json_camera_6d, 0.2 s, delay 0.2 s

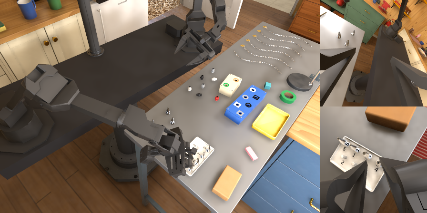R 98 180 736, 53 52 67, 2 78 -62, 24. L 88 -190 887, -75 66 -3, -65 -74 17, 66. Camera 1582, 2 -64 -77
{"right": {"position": [0.098, 0.180, 0.736], "rotation": [0.848, -0.343, -0.404, 0.019, 0.782, -0.623], "gripper": 0.024}, "left": {"position": [0.088, -0.190, 0.887], "rotation": [-0.092, -0.149, -0.984, -0.651, -0.739, 0.173], "gripper": 0.066}}

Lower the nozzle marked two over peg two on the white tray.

{"right": {"position": [0.057, 0.111, 0.756], "rotation": [0.834, -0.428, -0.347, 0.135, 0.769, -0.625], "gripper": 0.034}, "left": {"position": [0.088, -0.190, 0.887], "rotation": [-0.091, -0.148, -0.985, -0.651, -0.740, 0.172], "gripper": 0.066}}
